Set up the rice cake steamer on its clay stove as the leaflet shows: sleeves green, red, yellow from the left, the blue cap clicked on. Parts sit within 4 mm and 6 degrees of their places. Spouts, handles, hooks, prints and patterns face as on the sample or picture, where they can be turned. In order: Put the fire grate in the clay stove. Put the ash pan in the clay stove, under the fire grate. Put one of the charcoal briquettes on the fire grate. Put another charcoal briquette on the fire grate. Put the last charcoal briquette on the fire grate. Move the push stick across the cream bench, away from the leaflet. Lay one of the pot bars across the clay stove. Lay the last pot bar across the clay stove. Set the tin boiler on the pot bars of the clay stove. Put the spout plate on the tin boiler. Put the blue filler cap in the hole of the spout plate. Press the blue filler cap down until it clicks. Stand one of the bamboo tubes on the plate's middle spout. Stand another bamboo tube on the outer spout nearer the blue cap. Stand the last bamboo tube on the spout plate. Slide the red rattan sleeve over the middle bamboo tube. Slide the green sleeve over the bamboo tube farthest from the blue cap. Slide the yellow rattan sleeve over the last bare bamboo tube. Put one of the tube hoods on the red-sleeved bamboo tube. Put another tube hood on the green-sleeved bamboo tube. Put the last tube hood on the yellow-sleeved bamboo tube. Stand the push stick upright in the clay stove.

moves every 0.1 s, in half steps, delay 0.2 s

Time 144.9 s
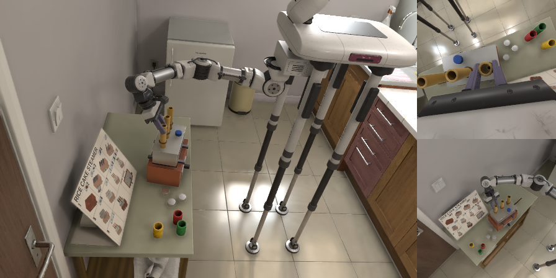C539 R482710517550586493489499401037e513670588

hold
R494488502
R484472501
R472450502e507470460
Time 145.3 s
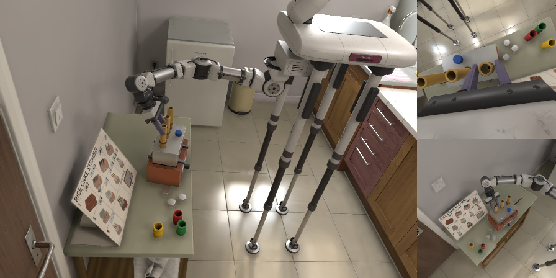C539 R482710518550586493489499401037e513670588

R464436499e516452439
R471436484e526442422
R487452461502502504519e532448416
R509482430501508510500e524462442
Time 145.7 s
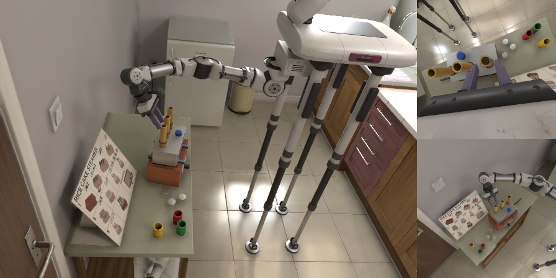C539 R476698517550586493489498401037e516662577

R530512410501514514500e512474475
R545538399503518518500
R551550395504524522500
R555554396506526526500
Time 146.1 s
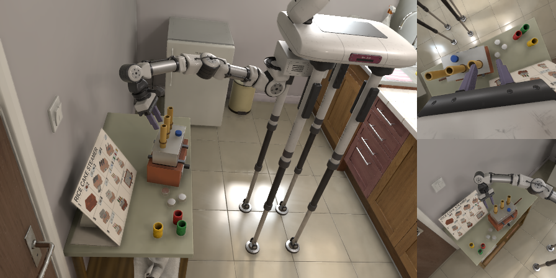C539 R480698500542590491481499402056e520656569

R555556398508526527500
R555560400508526527500
R553566401510526525500
R550572409510526525500
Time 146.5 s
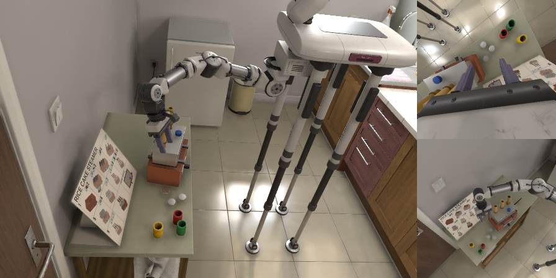C539 R490708481525596490465499406056e522655564

R546582415510526525500
R539594427511522521500e535530424
R534608440511518517500e535544424
R521620459507512511500e526556446
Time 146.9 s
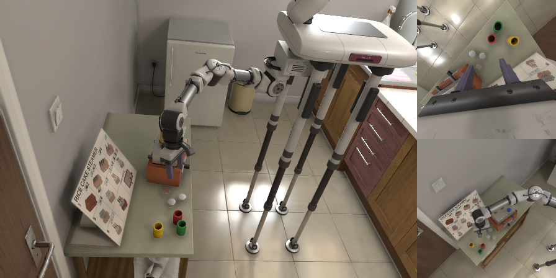C539 R501727461506600496447500415056e528660548

R512626479502508506500e508564465
R503618492e501562482
R502602498500500502500e501560486
R500574500e503546488
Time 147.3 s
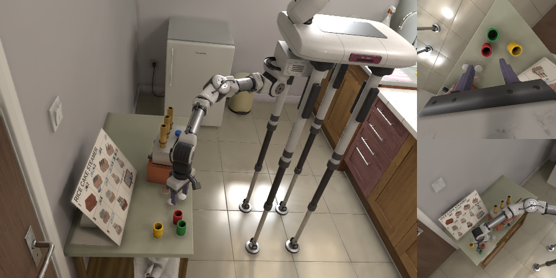C539 R504749456500600499442500419056e531672540

R500546500e502526494
R500520500e502508496
Re500502502
hold
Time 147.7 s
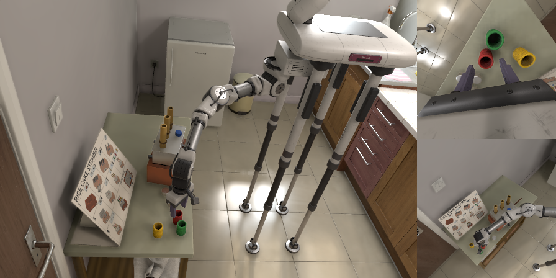C539 R504763456500600499442499418056e532678538

hold
R500510502
R498520502
R498532502
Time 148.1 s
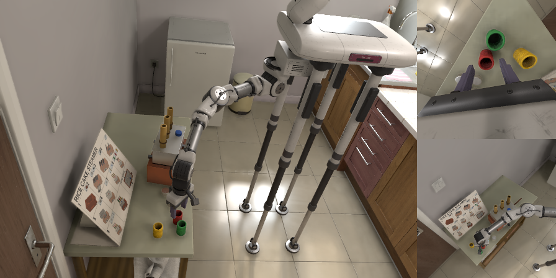C539 R504763455500600499442499418056e532679538

R500536500
R500534500
R500524500500500500479
R500514500
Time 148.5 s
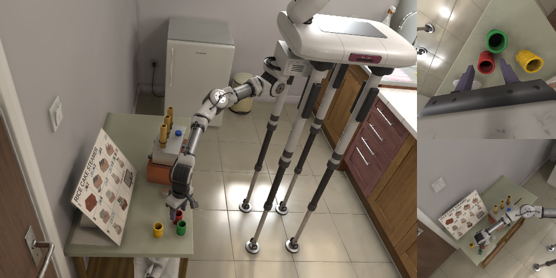C539 R504770456500600499442499418056e532684537

hold
hold
R500496500
R502486502
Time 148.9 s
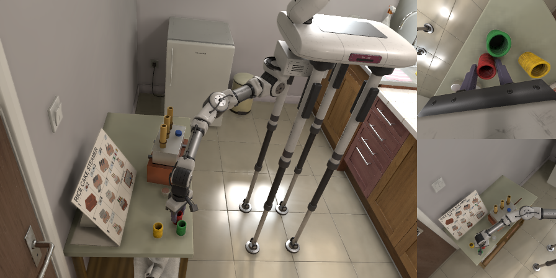C539 R504772456500600499442499418037e532685537

R506472506
R515450517e480448523
R526432534e471424542
R534416555502500502500e468404560
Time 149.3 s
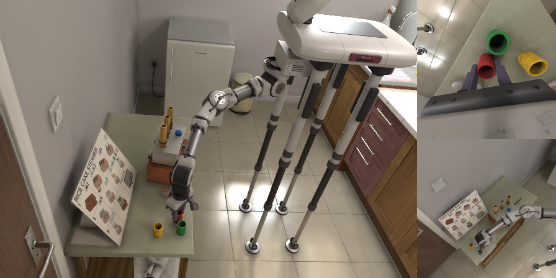C539 R505768457500600499442499418037e530680540

R541410571504500502500e473396570
R544410583506502504500e476404583
R542412589506502506500e473430592
R532412592506500506500e469460600
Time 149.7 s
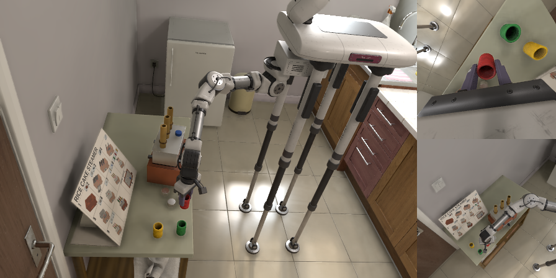C539 R513749470497600501442499419037e525659554

R520410592508500507500e467490602
R502408592508500507500e469504600
R488406591507502509500e475508595
R468406590507502509500e488488587
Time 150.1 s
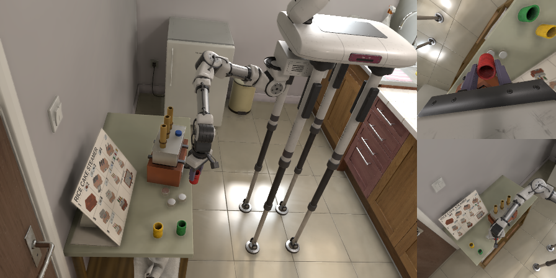C539 R518733487492600505442499419037e518654575

R456410585508500507500e492494582
R442412582506500506500
R432416579506502506500
R424418577506502506500
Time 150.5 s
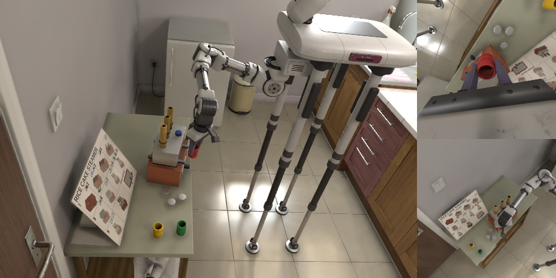C539 R510712507486599509442499419037e517653592

R423422573506500506500
R423428571e517468549
R429436567504500502500
R444456560
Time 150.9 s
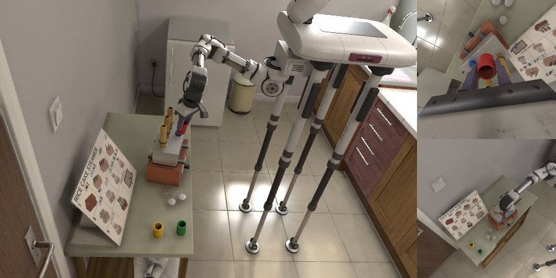C539 R496698521482598512441499419037e520646604

R460480549502500502500
R476506530
R487520513
R496518502
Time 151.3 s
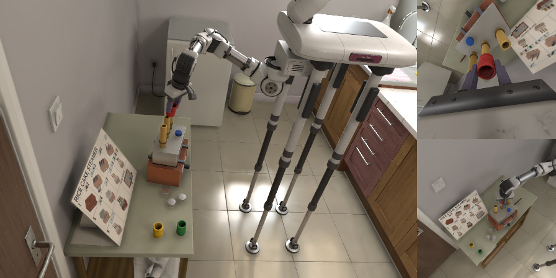C539 R486691533481597513441500419037e521645611

hold
hold
hold
R500504500
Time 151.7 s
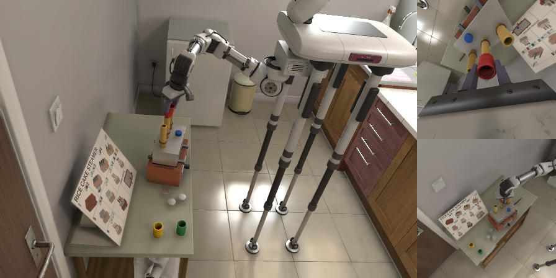C539 R485693533481597513441500419037e521646611

R498510500
R498514502
R498512502e502498500
R496508504
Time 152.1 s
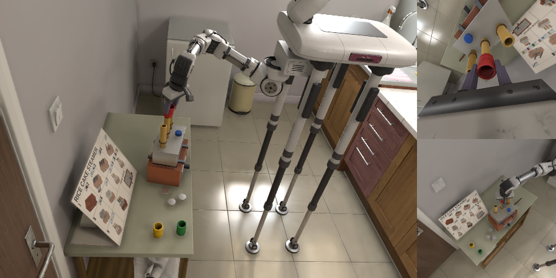C539 R485695533481597513441500419037e521647612

R494504506
R494506506498500498500
R496508502494500494500
R498506500491502487500
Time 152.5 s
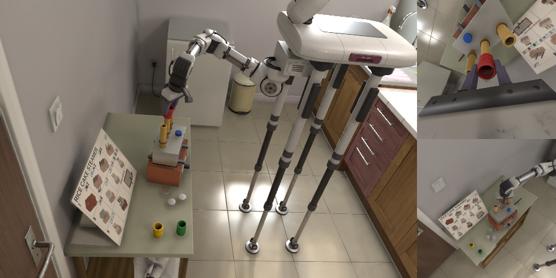C539 R484696534481597513441500419037e521647612

R498506502487502481500
R496508504484502477500
R496510504483502479500
R498508502489502485500
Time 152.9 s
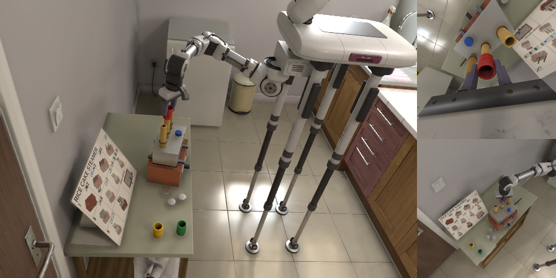C539 R483698534493600505440500420037e519652615

hold
hold
hold
R498512502
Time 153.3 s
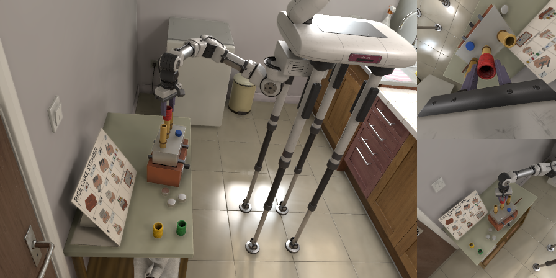C539 R483699534500600500440500420037e519655616

R498524502
R500536500e498512506
R500540500e498512506
R500544502
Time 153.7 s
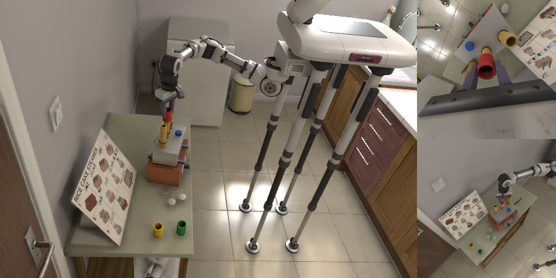C539 R483704534500600500440500420037e518657617

R500546500
R500544500
R500536500
R500526500
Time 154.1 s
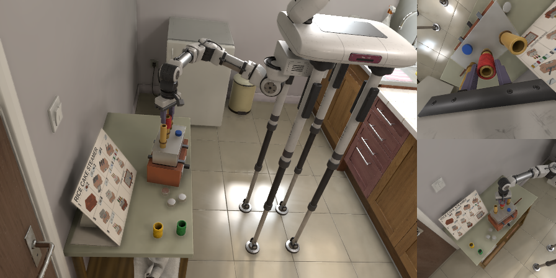C539 R482713535500600500440500420037e517661618

R500516500
R500508500
R500504500500500500509
hold
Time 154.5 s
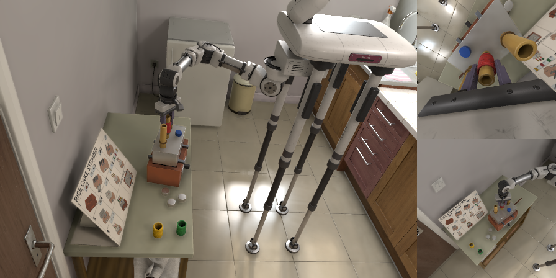C539 R483716535500600500440500420037e517664618

hold
hold
hold
hold
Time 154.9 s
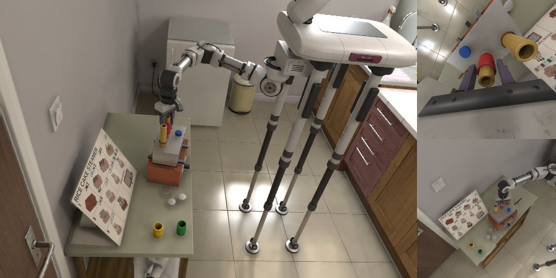C539 R483716535500600500440500420046e517664618

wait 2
R500486500e504486500
R500468500e504480498
R502438498e506466494
R509418493500502500500e507462488
R520416471500504500500e506458472
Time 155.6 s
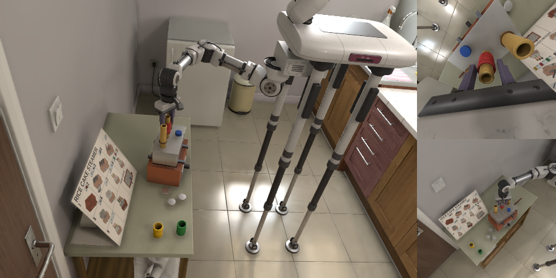C539 R483712535500600500440500420046e518660618

R536436448498506498510e501466458
R548476417496508496500e494484441
R557514398496514496500e489502431
R560544390494518494500e485518423
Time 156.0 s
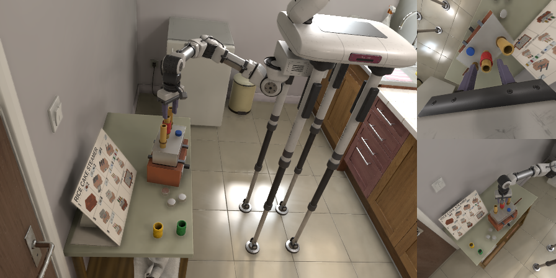C539 R489697525501600498436499423046e518653610

R558558390492522493500e485528425
R554566391493524491500e487536423
R550570393492524493500e491536423
R542572391490524493500e495540421
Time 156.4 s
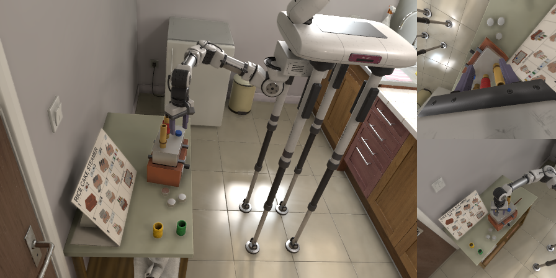C539 R500706505504600495427499431056e515658594

R536574390488526493500e500544420
R526576390488526493500e504550418
R518580389488526495500e510548418
R510584390488526495500e516550419
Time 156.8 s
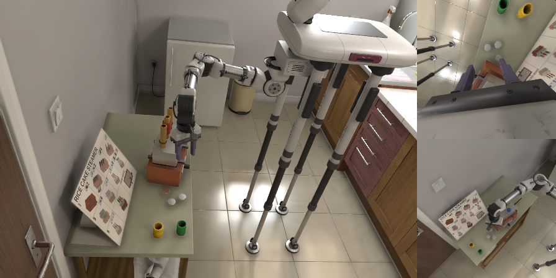C539 R508721482508599487416500446056e515667577

R503590396490524495500
R497596404490522497500
R494602413492518499500
R491600431494512500500e533556436
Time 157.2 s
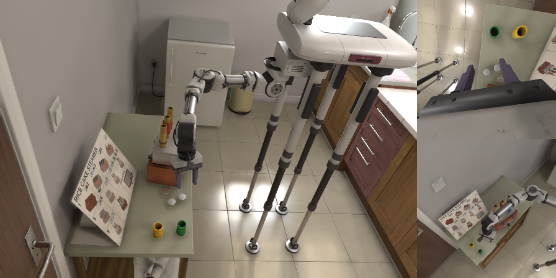C539 R510738460509597479408501461056e519679559

R490592447496508500500
R492568467
R495548484
R494522496498500502500
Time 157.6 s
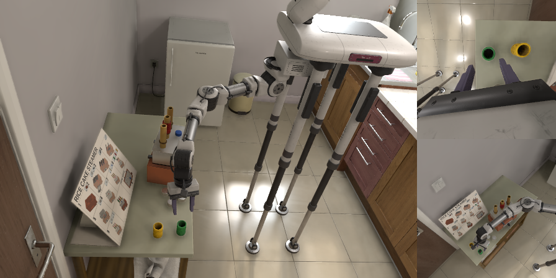C539 R508759446509597476405501469056e526690547

hold
hold
hold
R500510496
